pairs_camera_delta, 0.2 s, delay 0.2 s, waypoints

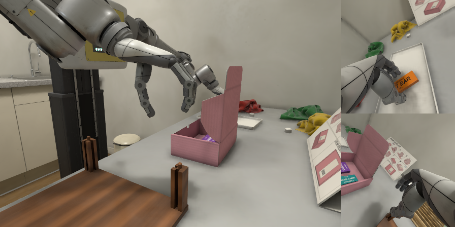R -6 -13 403, 20 96 21, 97 -17 -15, 55, tips 13 15 134, 25 87 135, 7 86 135, -12 88 132. L 278 2 1017, -1 97 24, -99 -5 15, 56, tips 13 -15 134, 25 -87 136, 7 -87 135, -12 -88 132. Base. Camera 1037, 1 -97 -24

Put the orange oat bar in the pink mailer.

R: position x=+0 y=+0 z=+0 rotation rx=+0.2 ry=-0.2 rz=-0.1 grip=+1 thumb thumb_x=+0 thumb_y=+0 thumb_z=+0 middle middle_x=+0 middle_y=+0 middle_z=+0 ring ring_x=+0 ring_y=+0 ring_z=+0 | L: position x=+0 y=+13 z=+5 rotation rx=-0.1 ry=+0.0 rz=-0.2 grip=-1 thumb thumb_x=+0 thumb_y=+0 thumb_z=+0 index index_x=+0 index_y=+0 index_z=+0 middle middle_x=+0 middle_y=+0 middle_z=+0 ring ring_x=+0 ring_y=+0 ring_z=+0 | base forward=+1 left=+0 turn_left=+0.0
